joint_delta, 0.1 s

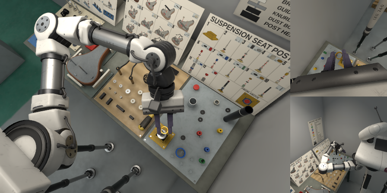R joints -47 95 76 128 -141 -74 -118, 472 -211 297, -54 -45 -71, -64 77 -1, 22. Torso joints 668. Base. Camera 423 -233 790, 19 26 -95, 60 -80 -9

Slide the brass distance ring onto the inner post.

R485495499504499489502478 B500500500
